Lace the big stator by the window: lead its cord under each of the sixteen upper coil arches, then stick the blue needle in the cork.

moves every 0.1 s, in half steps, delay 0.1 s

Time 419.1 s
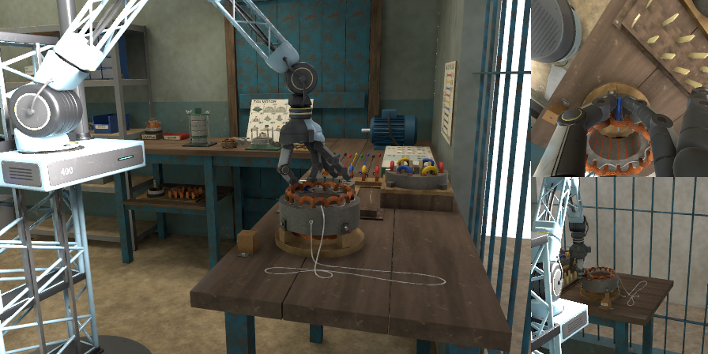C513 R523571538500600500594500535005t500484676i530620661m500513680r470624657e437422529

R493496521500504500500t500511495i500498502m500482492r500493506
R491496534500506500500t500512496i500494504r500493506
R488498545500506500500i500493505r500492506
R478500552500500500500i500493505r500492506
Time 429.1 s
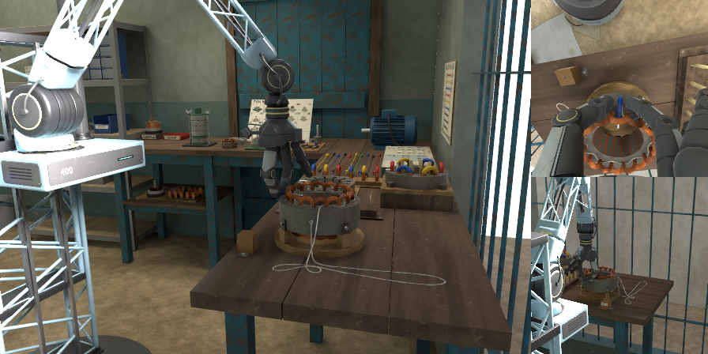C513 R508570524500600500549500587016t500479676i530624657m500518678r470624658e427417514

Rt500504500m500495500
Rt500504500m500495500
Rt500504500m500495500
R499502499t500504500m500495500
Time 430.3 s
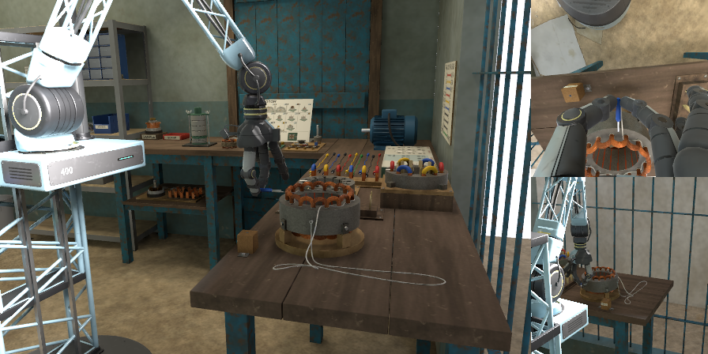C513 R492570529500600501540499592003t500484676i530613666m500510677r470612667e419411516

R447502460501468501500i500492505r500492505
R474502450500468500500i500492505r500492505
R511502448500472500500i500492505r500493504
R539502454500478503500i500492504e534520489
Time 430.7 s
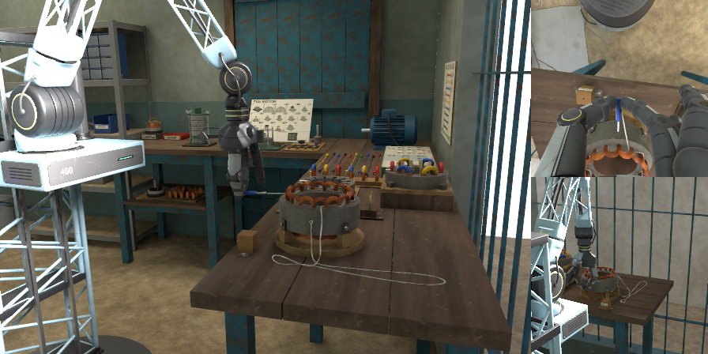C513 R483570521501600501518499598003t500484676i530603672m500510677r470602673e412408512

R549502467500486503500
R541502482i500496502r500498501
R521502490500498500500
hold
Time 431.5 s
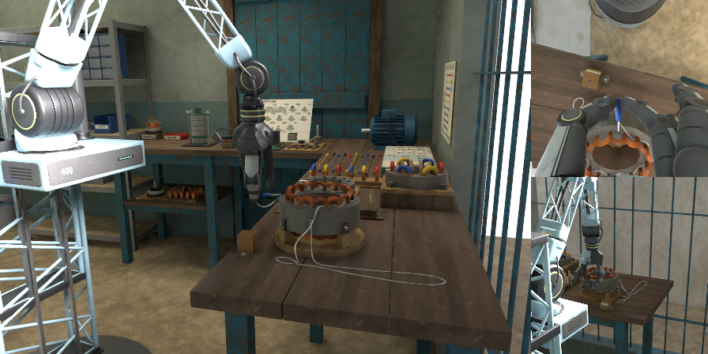C513 R492570515500600500509500600003t500484676i530596676m500510677r470598675e417412507

hold
hold
R517502497503506511500
R535500496502510523500
R551500495504508527500
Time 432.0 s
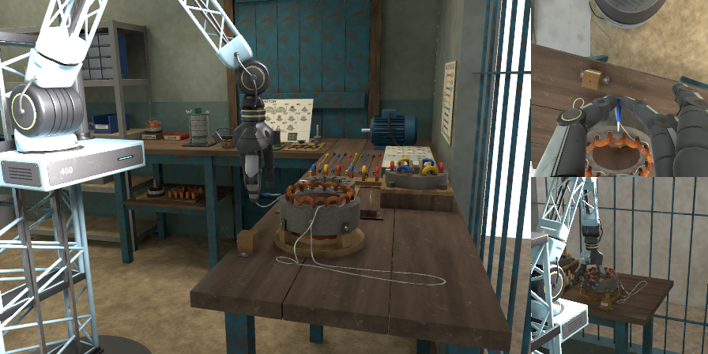C513 R493569515497600501510500599003t500484676i530595676m500510677r470598675e419413507

R554496495504502527500
R550496494504500527500
R544498494504500527500
R530500496503500520500
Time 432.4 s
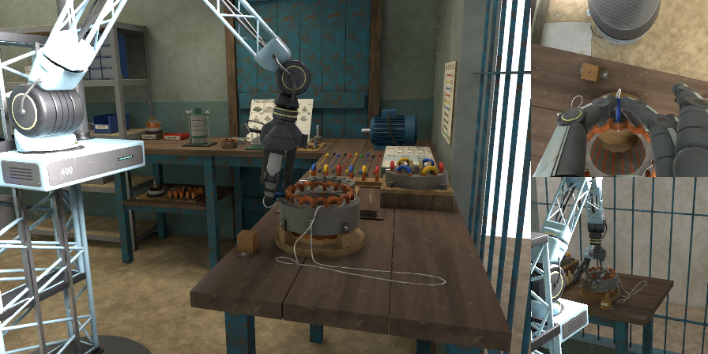C513 R504568514477597504513500599003t500484676i530595676m500510677r470598675e432423503

R516500496501500510500t500508497i500499500m500489496r500499500
R506500497t500503499m500496499
Rt500499500i500501500m500501500r500501500
Ri500501500r500501500
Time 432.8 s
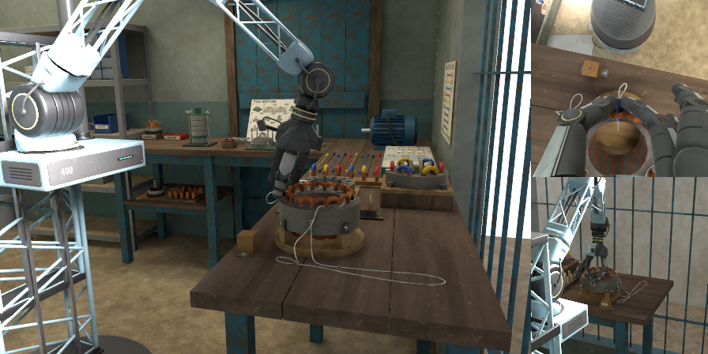C513 R508568514468595505513500599003t500484676i530594676m500511678r470597675e439429502

R500500497t500499500
R496486496499494493500t500499500m500501500
R493470496499490484500t500497500m500503500
R504460496500494475500t500496500i500502499m500504500r500501499
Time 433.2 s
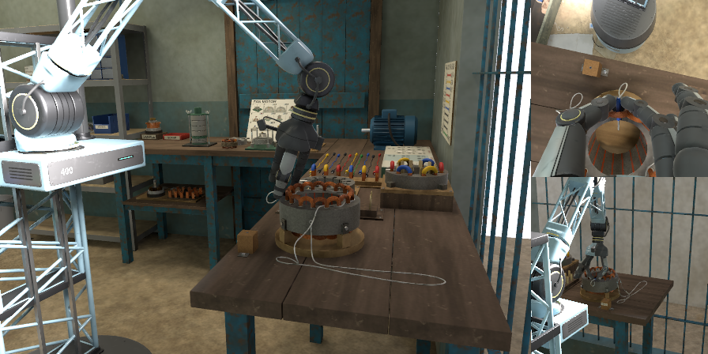C513 R508567514470595504512500599007t500482676i530596676m500512678r470599675e438428503

R524466493502498470500t500500499i500515492m500502500r500513492
R544484491506500472500i500517490m500502500r500516490
R552502491510502473500i500516490r500516490
R548524492506500477500t500501500i500512491r500515489
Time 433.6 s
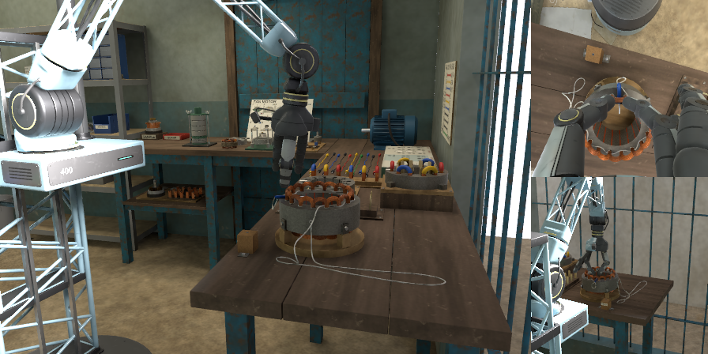C513 R513560513488599504509497600011t500481676i530607671m500515678r470608670e428420503

R534538495502500482500i500512490r500511491
R518536499i500510492
R506524497r500504496
R500512497i500503497
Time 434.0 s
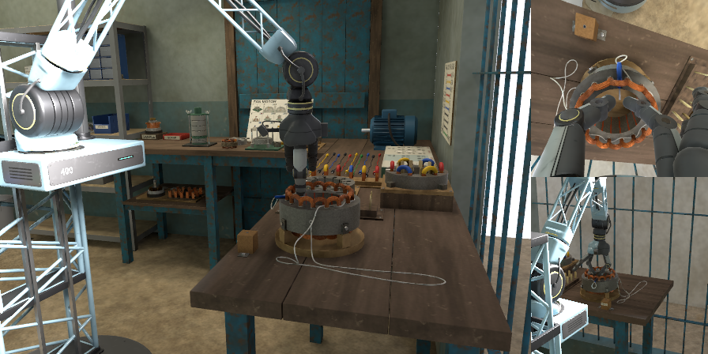C513 R522566512501600507509493599011t500481676i530623659m500516678r470623659e431423500

Ri500501499
hold
hold
R499512501500492500500
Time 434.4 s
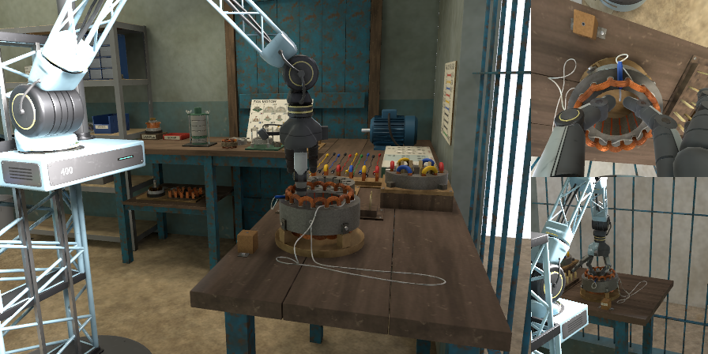C513 R521567512501600507509493599011t500481676i530625657m500516678r470624657e431423499

R499522504500486500500t500501500m500499500
R499522501500488500500t500505500m500496500
R499512499
R499506499t500505500m500496500
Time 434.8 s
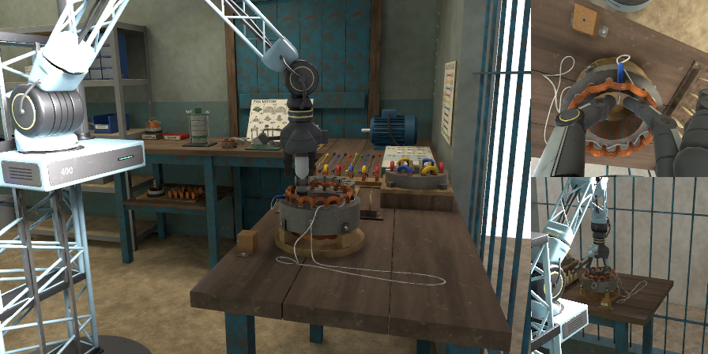C513 R521570513500600507502493600009t500482676i530625657m500515678r470624657e432425499

Rt500505500m500496500
Rt500505500m500496500
R500500497t500502500m500499500
R509498494500504500500t500502499i500499501m500496498r500499501
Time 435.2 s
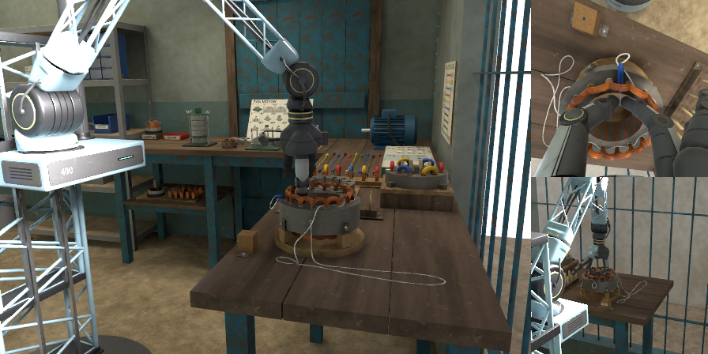C513 R521571513501600507501493600001t500487676i530625657m500512678r470624657e433425499

R520498492500506500500t500504497i500494505m500491496r500495504
R531498492501506501500t500506497i500493506m500488495r500493506
R538500491501506501500i500493506r500492506
R538500491500502500500t500507497i500492506r500492506
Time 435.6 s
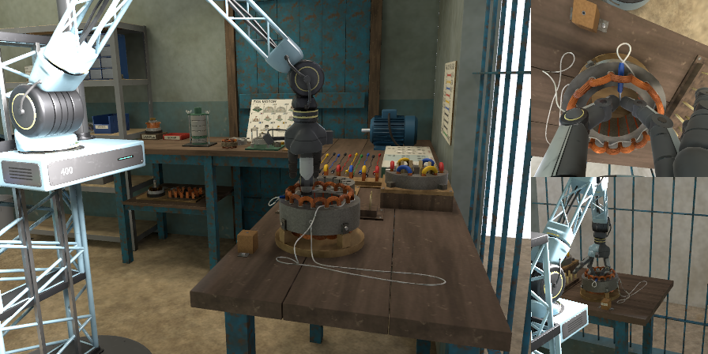C513 R525570512500600507505493600000t500488675i530621660m500510677r470621660e435427498

R531500492499492499500i500492506r500492506
R517500495500478500500i500492506r500492505
R506502497500468500500i500492505r500492505
R501502496501464499500i500492505r500492505
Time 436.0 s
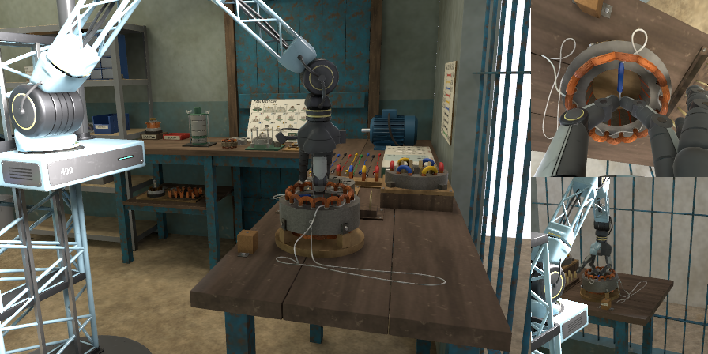C513 R532570511499600507498493600000t500488675i530612667m500510677r470611667e438431497

R499502499501464499500i500493504r500492505
R499502499500472500500i500492504r500492504
R499502499500482500500r500492504
R499502499500492500500i500494503r500493504
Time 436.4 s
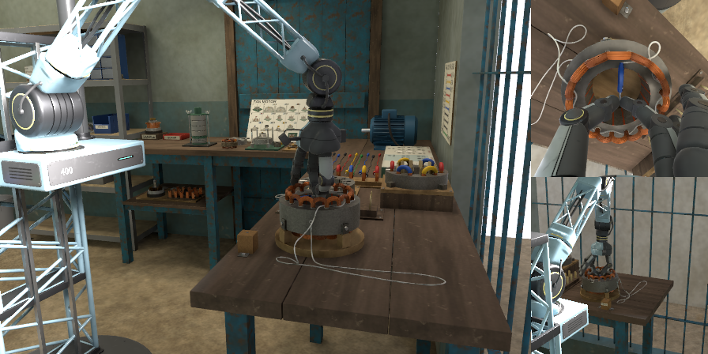C513 R532570511498600507474493596000t500488675i530603672m500510677r470602673e438432494

R500502497i500494503
hold
R500502500500500500500
R497502497
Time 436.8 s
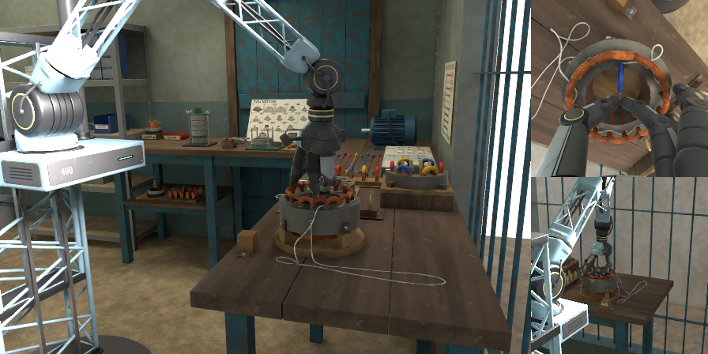C513 R532570511498600507470493595000t500488675i530596676m500510677r470595676e439433494

R486500491501502496500
R473500487503504492500
R459496484504504485500
R452494482506502480500
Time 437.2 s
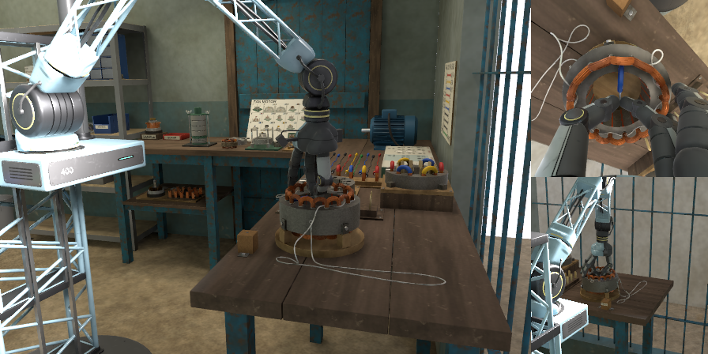C513 R530570510501600507471493596000t500488675i530595676m500510677r470595676e436430493

R455494482506500480500
R462496484507500482500
R476498490506500486500
R485500493503500492500t500505498m500492497
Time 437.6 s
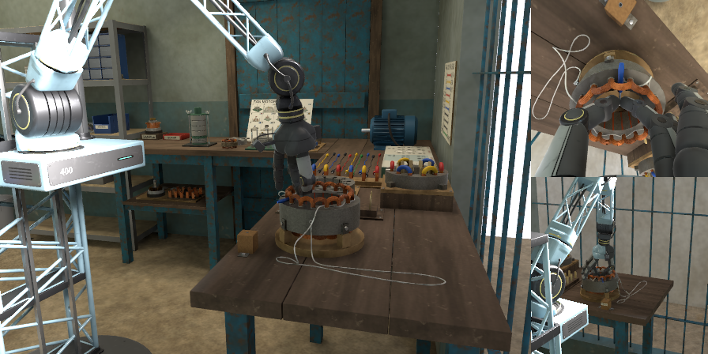C513 R521568507515598511471493596000t500488675i530595676m500510677r470595676e423422488

R493502496t500502499m500497499
Rt500499500m500501500
R497502497
R499498499t500499500m500501500
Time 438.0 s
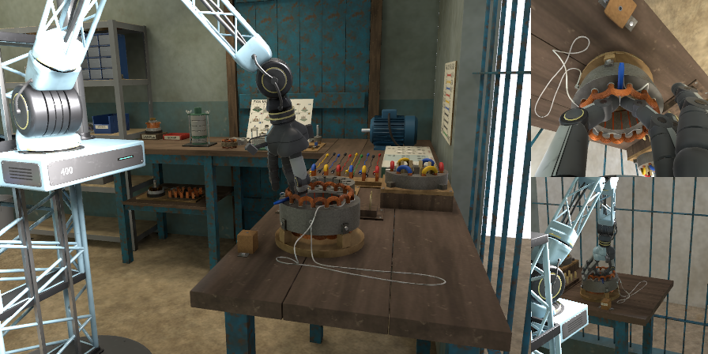C513 R519568507519597512471494596000t500488675i530595676m500511678r470595676e420421487

R500486500499496504500t500499500
R500472500497494508500t500499500
R487466496494496514500t500495500i500509496m500504500r500508496
R469468488490500515500t500492500i500517491m500507500r500517491
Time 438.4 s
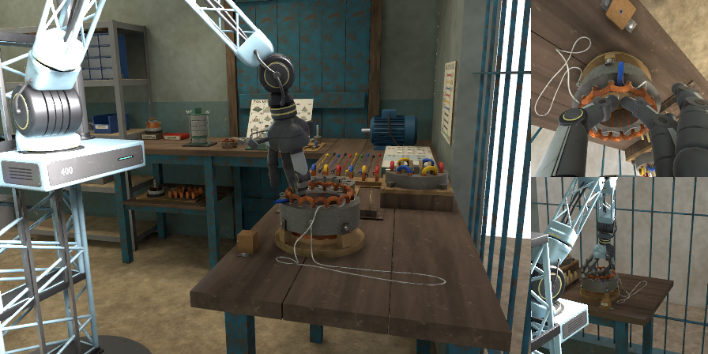C513 R519565507516598512469494595002t500486676i530595676m500512678r470595676e420420488

R454484484487500515500i500518489m500507500r500519489
R445502484486500514500i500514490r500515490
R455522485488502514500i500512491r500510493
R469534488494502511500i500512491r500510492
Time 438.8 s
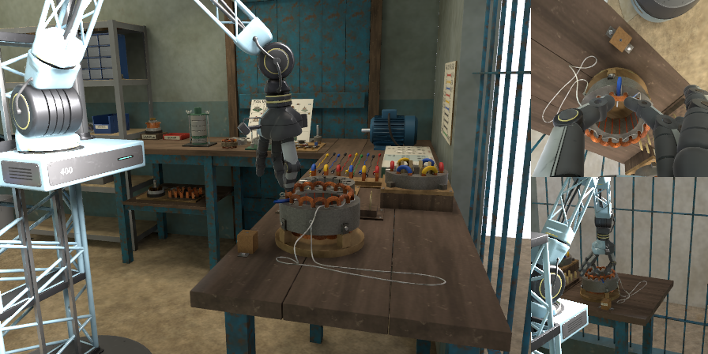C513 R509561504504600502469499595016t500479676i530614666m500519678r470615665e418416495

R483534491i500509493r500508493
R493522496500500503500r500506495
R499510499
Ri500502498r500504496
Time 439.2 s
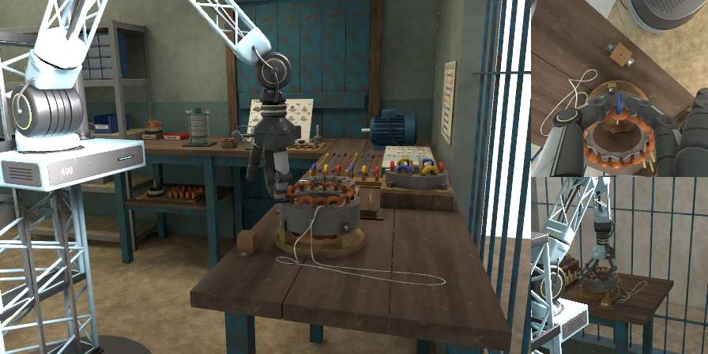C513 R505566503500600501470500595017t500479676i530623658m500519678r470622660e420417495

Rr500502498
hold
R500504497r500503497
R501514499500502500500
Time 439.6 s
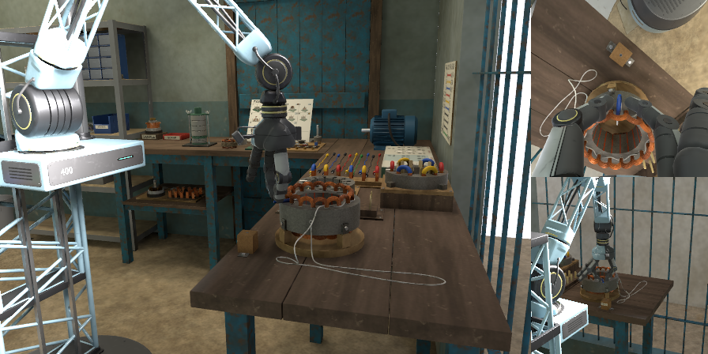C513 R506567503500600500470500595017t500479676i530622659m500519678r470622659e421418495

R501522499499504501500t500501500i500502498m500499500r500502498
R501522499t500505500m500495500
R500514497
R499506496m500495500
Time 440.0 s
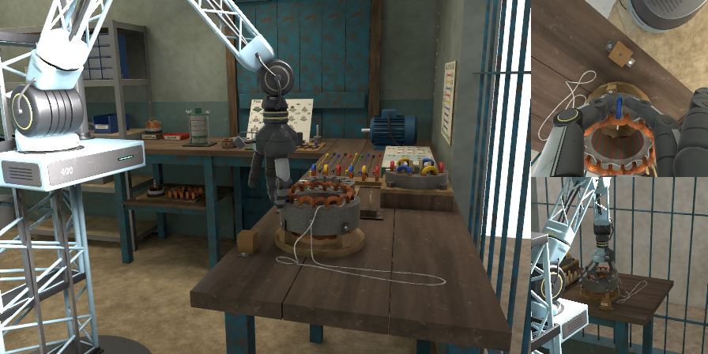C513 R506571503499600500471500596013t500480676i530622660m500517678r470622660e423419495

Rt500505500i500503497m500495500
Rt500504500m500495500
R499502499t500499500m500499500
R489500494t500503498i500503498m500494497r500502498
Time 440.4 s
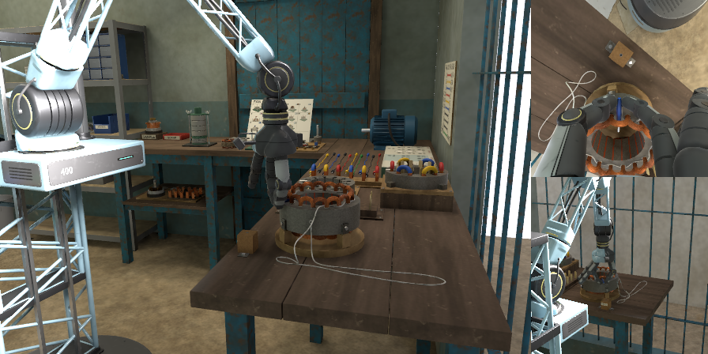C513 R506571503499600500471500596006t500484676i530621660m500513679r470621660e423419495

R476496490t500506497i500499501m500489495r500499501
R462496487501498499500t500510496i500494504m500486494r500494504
R452498482500496500500i500492506r500492506
R447500471500492500500i500492506r500492506
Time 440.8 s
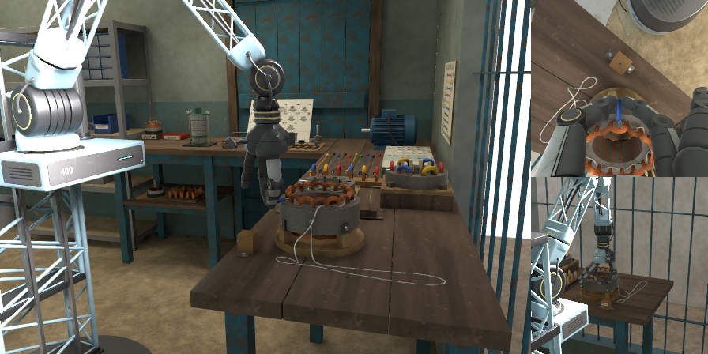C513 R499570501500600500470500595003t500484675i530616664m500511677r470616664e418416494

R444500460500486500500i500492505r500492505
R450502443501478501500i500492505m500487495r500492505
R464502432501472501500i500492505r500492505
R491504433501468501500i500492505r500492505
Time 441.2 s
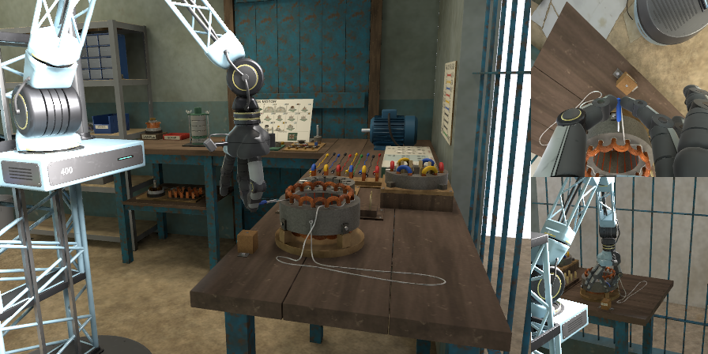C513 R489570490500600500456500590003t500484675i530608669m500511677r470607670e410414489

R515504444500468500500i500492505r500492505
R541502471500472500500i500492504r500494503
R557502495499478501500
R556502512499486501500i500495502
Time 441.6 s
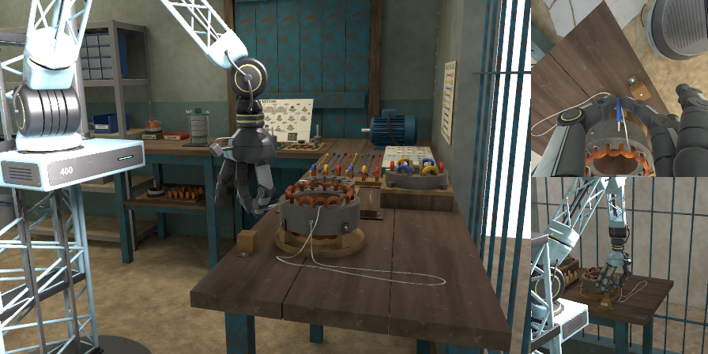C513 R494570483500600500440500580003t500484675i530599674m500511677r470599675e411418482

R542502518500494500500i500496502r500498501
R520502509
R504502501500498497500
R499502499
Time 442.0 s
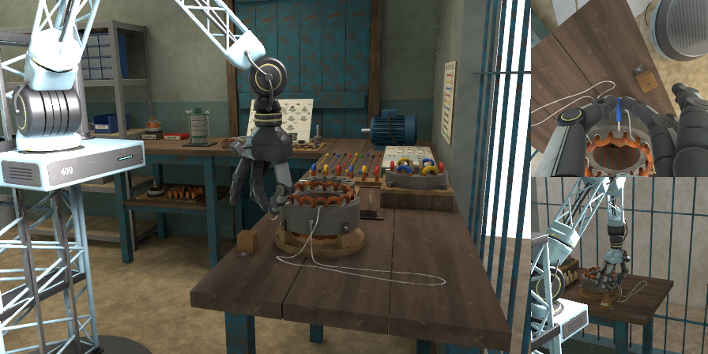C513 R502570486499600500436500577003t500484675i530595676m500511677r470597676e416421482

hold
R501502499499502501500
R510502510496508507500
R522500523490512513500
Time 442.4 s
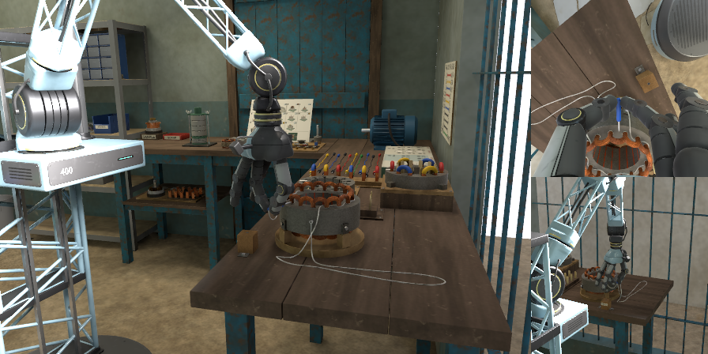C513 R502569486498600498437500578003t500484675i530594677m500511677r470597676e418421483

R535498533486510517500e573520566
R541496533484504521500e580528568
R539494532483500522500e581536561
R534496526484500521500e574538553
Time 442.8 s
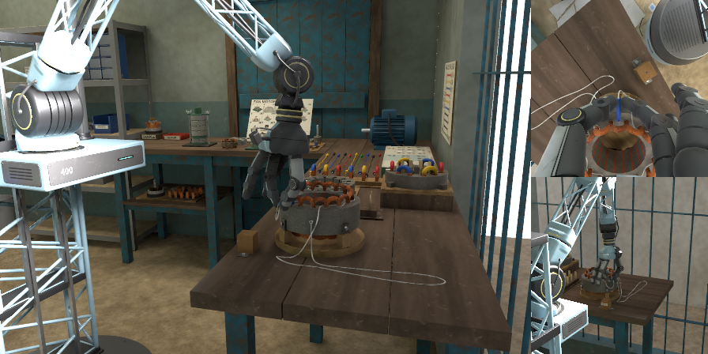C513 R510568493484598488440500580003t500484675i530594677m500511677r470597676e431426493

R524498519488500514500
R513502507493500510500t500507497m500490496r500499500
R504502501t500502499m500497499r500499500
R501502501t500499500m500501500r500501500
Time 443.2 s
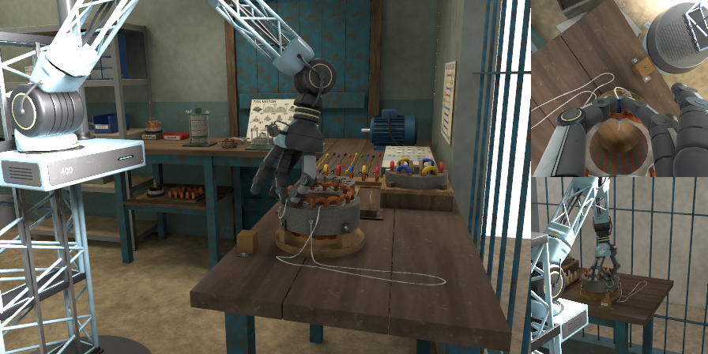C513 R513568496476595482441500580003t500484675i530594677m500511677r470596676e437430497

Rr500501500
R500498497501498499500t500499500m500501500
R497486494504494493500t500499500
R497470494510490487500t500497500m500503500
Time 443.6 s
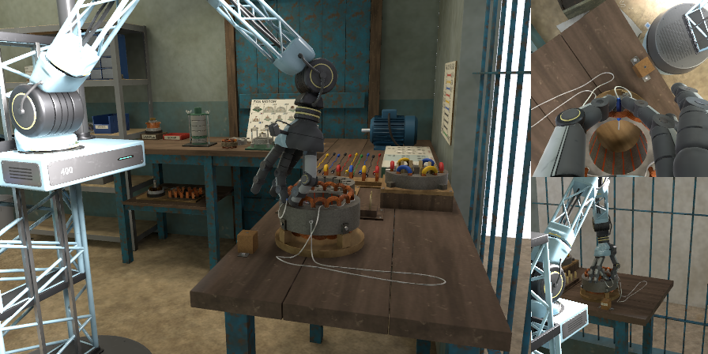C513 R514567496477596482440500580007t500483676i530594677m500513678r470597676e438430497

R504462501516492485500i500507497m500504500r500506497
R520468512520496483500t500499500i500517491m500503500r500515491
R535486525523500486500i500517491r500516490
R542502532526502489500i500516490r500515490
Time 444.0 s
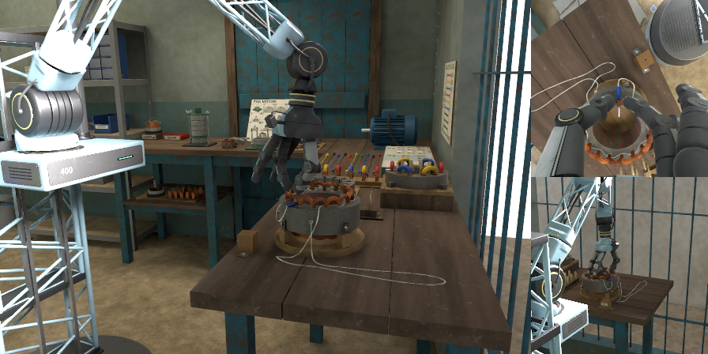C513 R516560498488599493436498577012t500481676i530605672m500516678r470605671e429424494

R538524527520500489500i500512491r500514489
R525540517513500490500i500512490r500512491
R514536512i500508493
R504524501i500506495r500504496
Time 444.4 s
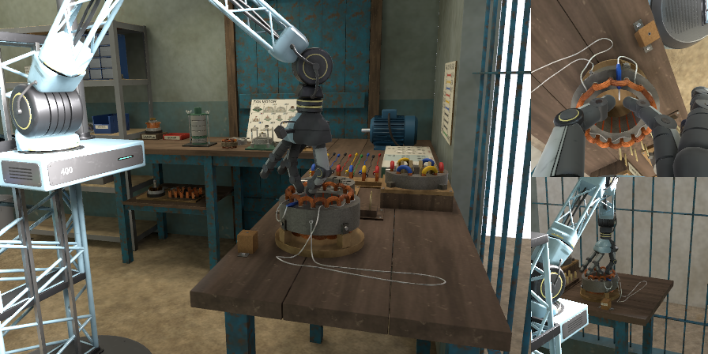C513 R524565504495600505436493577012t500481676i530620661m500516678r470622659e431428488

R500512497
Rr500501499
Rr500503497
Rr500503497
R499504499r500505496
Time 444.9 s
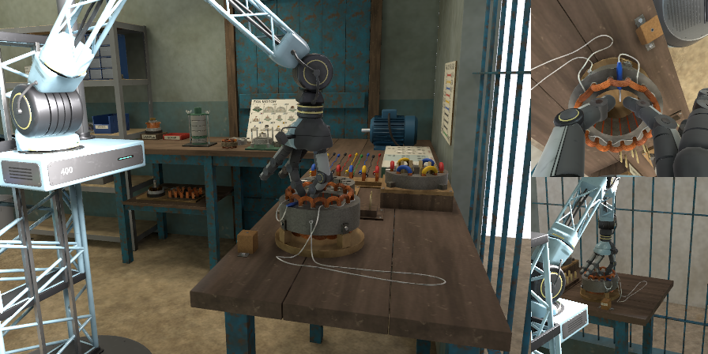C513 R524567504495600505436493577012t500481676i530625657m500516678r470621660e432430487

R497514500501492499500r500503497
R496522501501484499500t500501500m500499500r500505496
R497520500500488500500t500505500m500496500
R499514499
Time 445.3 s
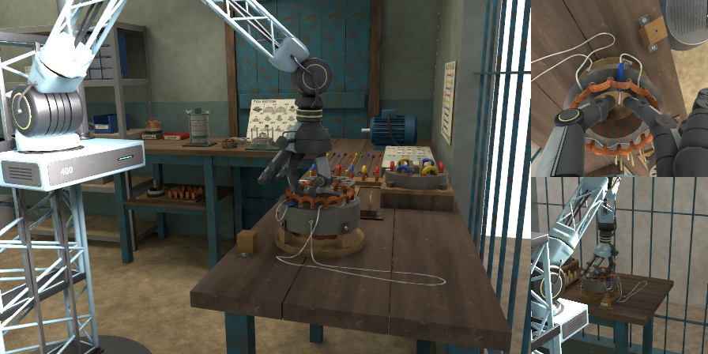C513 R524570505496600505431493572010t500482676i530625657m500515678r470622660e433431486

Rm500496500
Rt500505500m500496500
Rt500505500m500496500
R500502500m500496500
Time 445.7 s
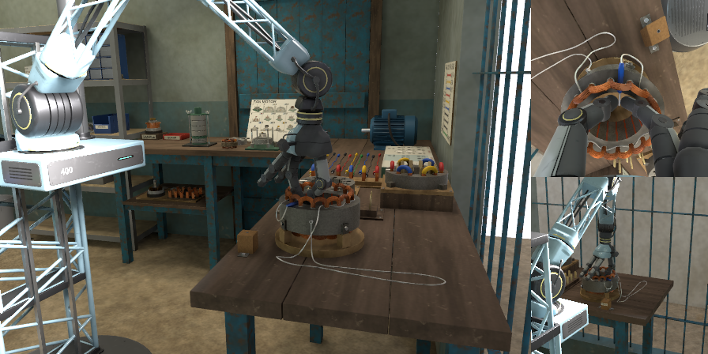C513 R524571505495600505430493572002t500486676i530625657m500511678r470623659e434432486

R507500504500502500500t500501499m500497498
R517498509500504500500t500503498i500498502m500492496r500499500
R527498516500508500500t500506496i500493506m500488494r500495504
R531498520500508500500t500507497i500491508r500491507
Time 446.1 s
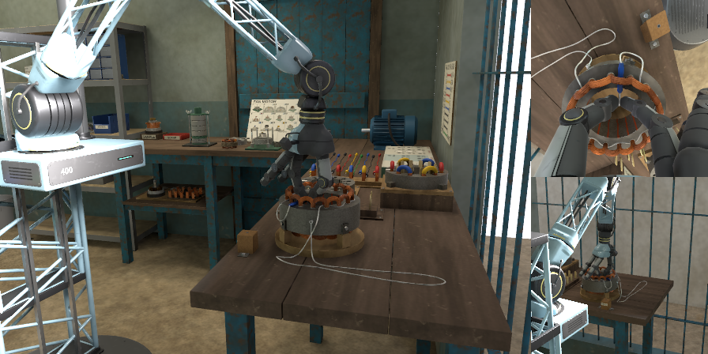C513 R526570507495600505432493573000t500487676i530624658m500510677r470621660e435432487

R528498520500502500500i500491507r500492506
R524500516501492499500i500492506m500490496r500495504
R514502509501480499500i500493505r500498501
R506502503500470500500i500497502
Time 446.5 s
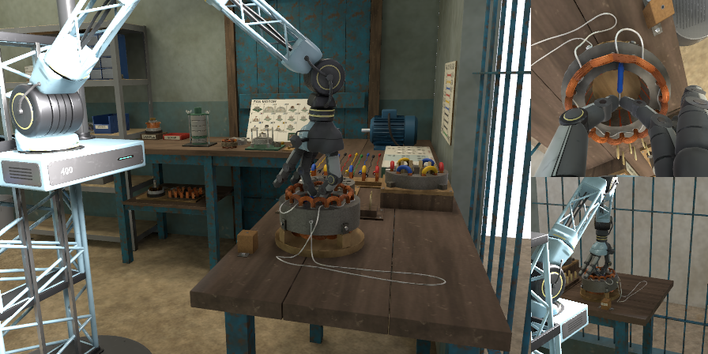C513 R532570511495600505431493572000t500488675i530610669m500510677r470609670e439435489

R501502499500464500500
R499502499500464500500i500501499r500496502
R499502496500470500500r500494504
R500502500500480500500r500493504
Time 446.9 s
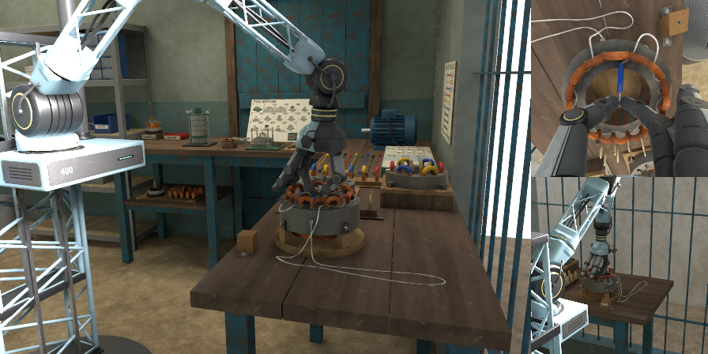C513 R532570511494600504415493552000t500488675i530605672m500510677r470607671e439437487

R499502499500490500500
hold
Rr500498501
R500502497
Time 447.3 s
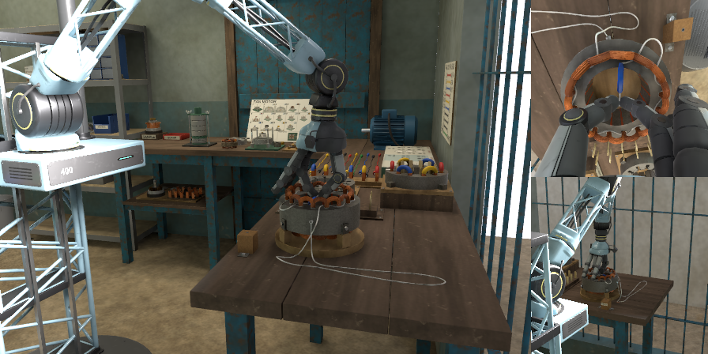C513 R532570511494600503412493546000t500488675i530603673m500510677r470600674e439437486

R499502496i500505497r500498501
R493502484504502499500
R488500470509504497500
R481496457516502493500
R478494454519500490500
